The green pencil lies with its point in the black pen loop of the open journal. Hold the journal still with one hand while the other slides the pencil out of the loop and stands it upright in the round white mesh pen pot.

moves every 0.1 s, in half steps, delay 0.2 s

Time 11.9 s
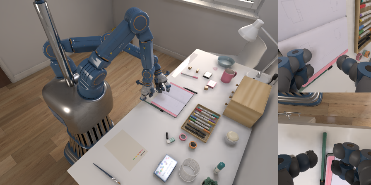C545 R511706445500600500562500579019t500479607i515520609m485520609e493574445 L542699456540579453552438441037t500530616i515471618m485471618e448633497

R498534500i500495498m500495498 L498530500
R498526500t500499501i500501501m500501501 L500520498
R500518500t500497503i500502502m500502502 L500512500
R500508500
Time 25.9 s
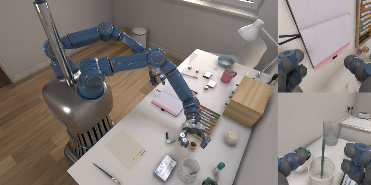C545 R561671340488512401401500512054t500461610i515537611m485537611e518620434 L533690466540579454552439440060t500542616i515459618m485459618e441622512

done
